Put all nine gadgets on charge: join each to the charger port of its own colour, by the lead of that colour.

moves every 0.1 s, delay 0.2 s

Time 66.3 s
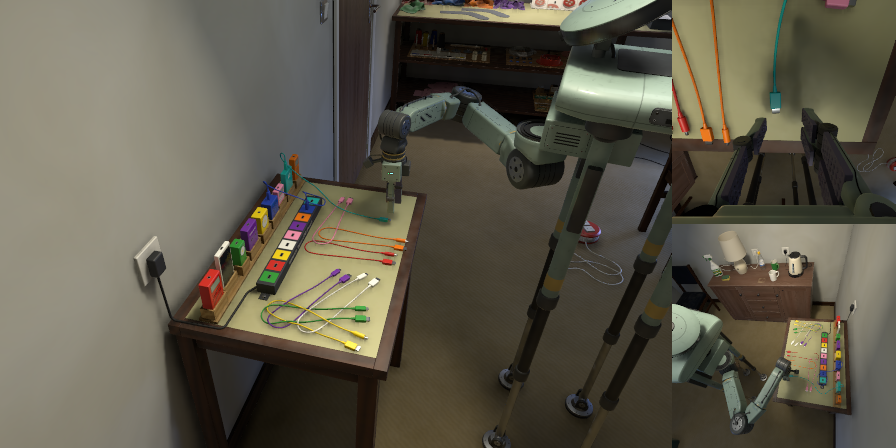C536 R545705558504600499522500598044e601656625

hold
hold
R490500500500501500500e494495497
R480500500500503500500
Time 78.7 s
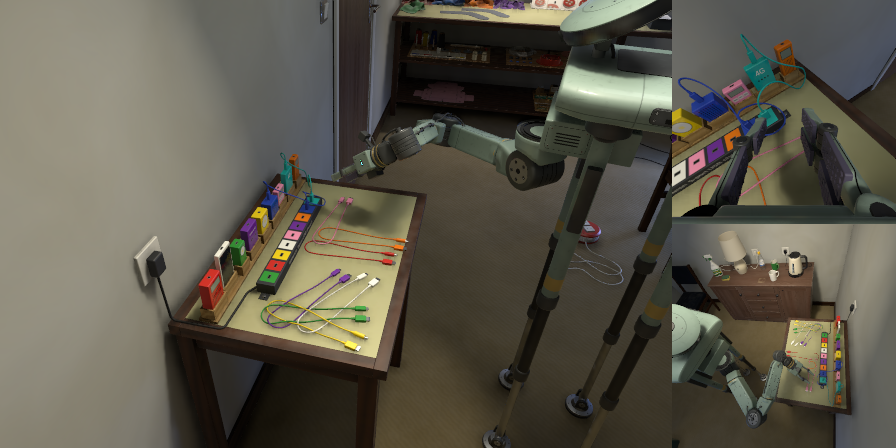C536 R508688569437565543570522568044e589675619

R499500503488509489500
R499501503488509489500e499470498
R499500502488510490500e502459498
R500498503488510490500e502466497
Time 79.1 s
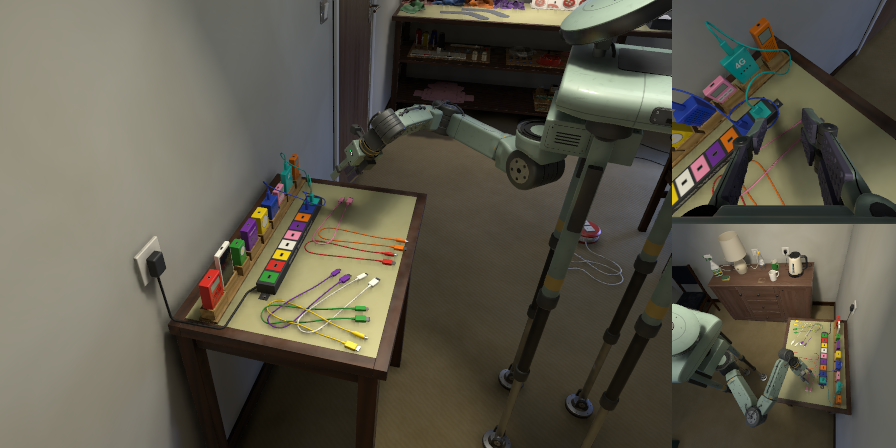C536 R508688570456582537582521553044e586664618

R499499503488509490500e501473496
R499500503488509490500e501474495
R500499503488510490500e501475494
R499499503488510490500e498486495
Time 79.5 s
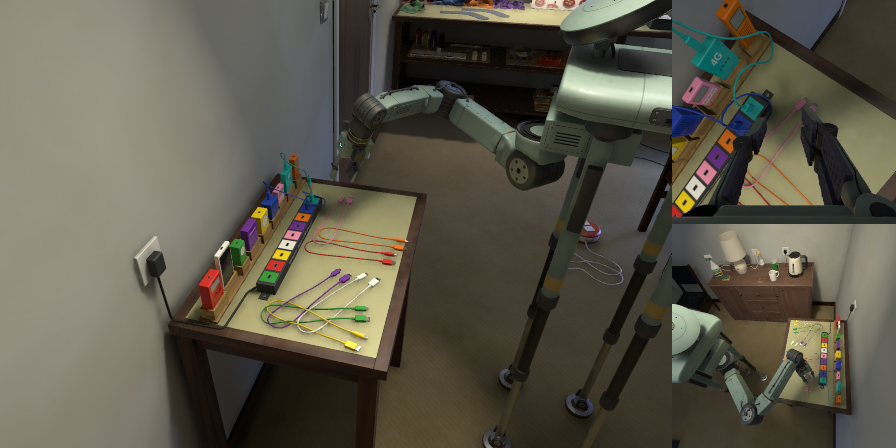C536 R508688571474593527592515537044e587649616

R499499503488509490500
R499499503489508490500
R498499504491508492500e493503496
R497498506493506494500e496495496
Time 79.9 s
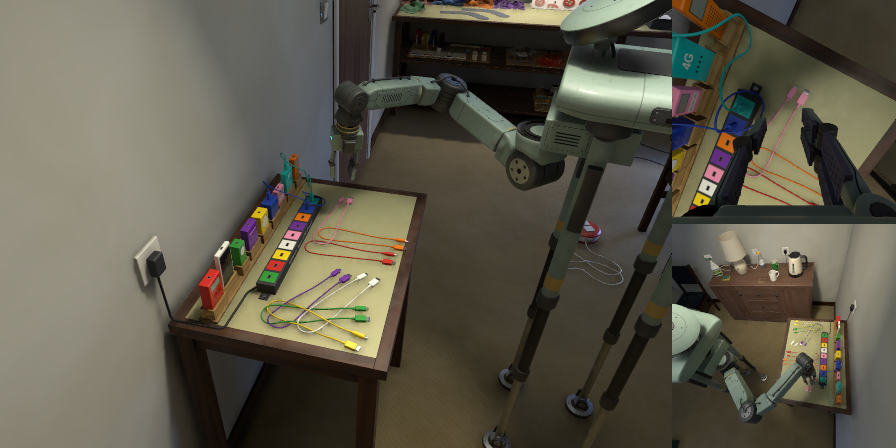C536 R507687572493599512598504521044e586643614

R495497509496503497500e499488496
R493496512499505499500e501489497
R495497509500523501500e501492498
R498499503501542502500e503492499
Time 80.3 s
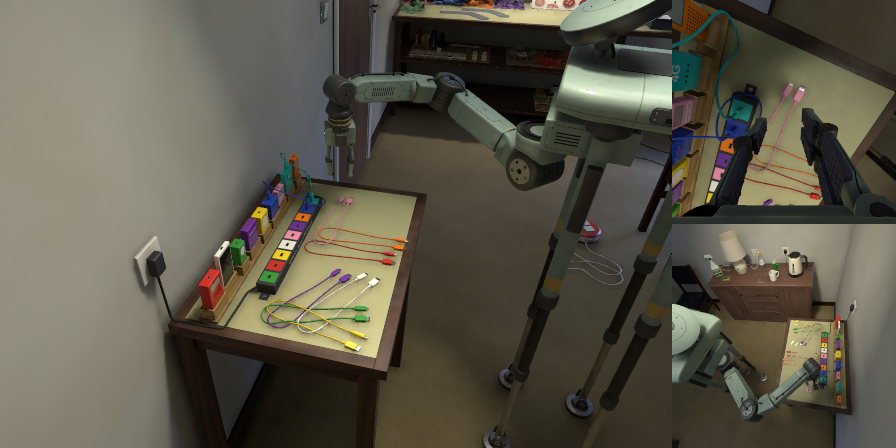C536 R506686575502600504599498513044e584641613

R500500501501551502500
R500500500500553502500e502491498
R500500500500553502500e501495499
R500499500501553502500
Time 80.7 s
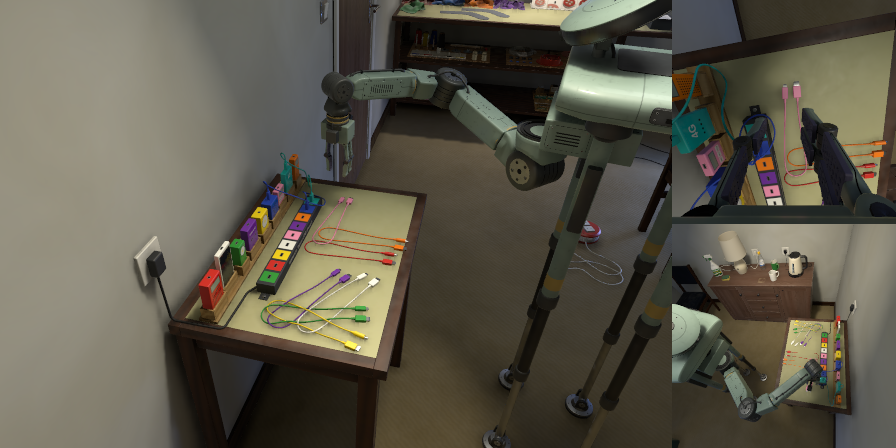C536 R505686577501600504588501452044e584638612

R500500499501553502500
R500500499500553502500e502490497
R500500500500553502500
R500500501500554502500e503486496
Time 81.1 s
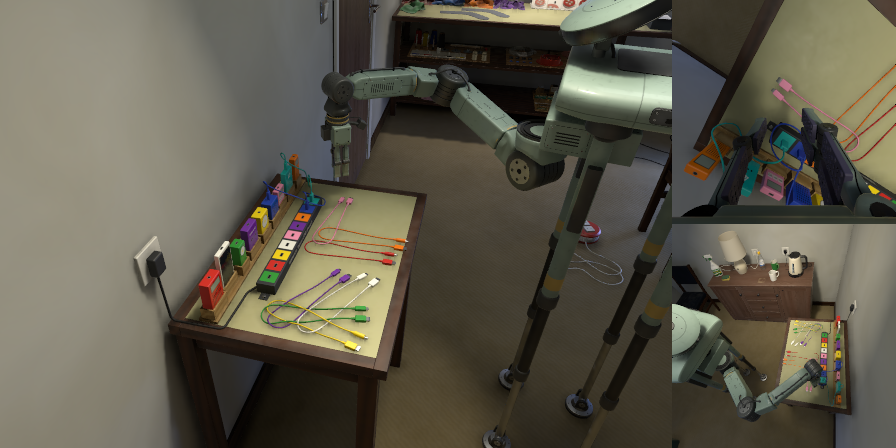C536 R505686577501600504526504403044e585636611

R500500500500553502500e501495499
R500500500500553502500
R500501500500552502500
R500500500500553502500e499502500
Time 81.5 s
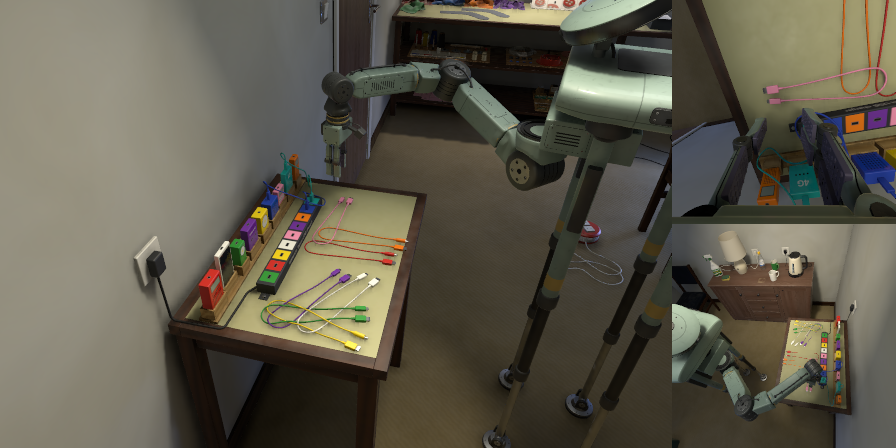C536 R505686577501600504447504415044e586632610

R500499500500554502500e498505501
R500500500500553501500
R500500500501553501500e500498499
R500500500501550502500e500503501
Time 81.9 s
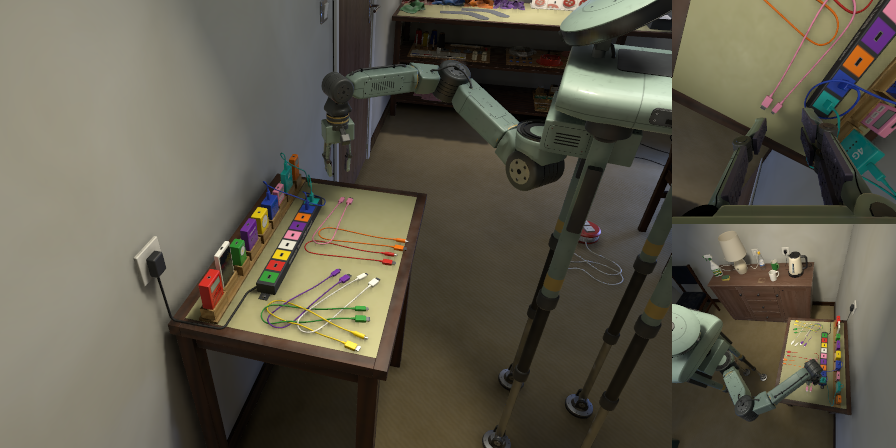C536 R504686577501600504402502479044e586632610

R500500500500531502500
hold
R500500500500501500500
R500500500
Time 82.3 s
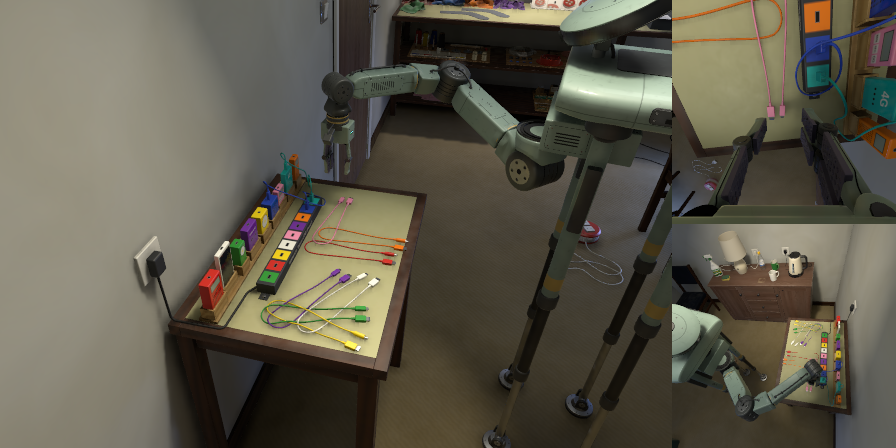C536 R505686577501600504407500536044e586633611

R500503500
R500518500
R500534500
R500538500
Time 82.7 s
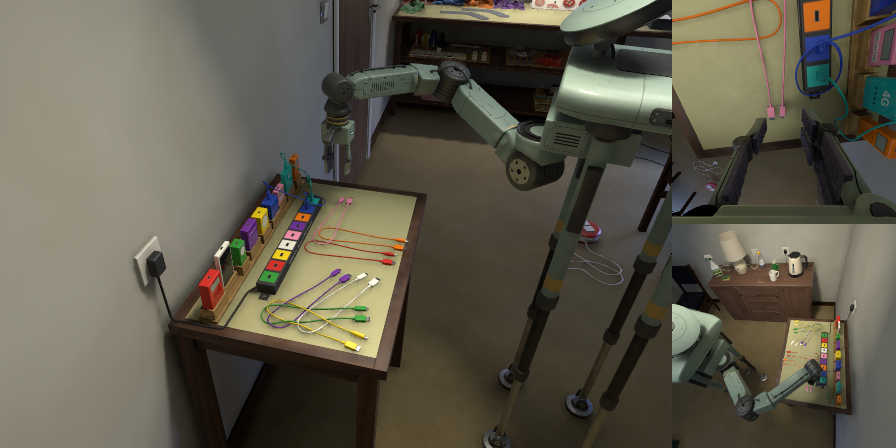C536 R505687577501600504407500536044e586633611

R500532501e499512504
R500522500
R500513500
R500506500
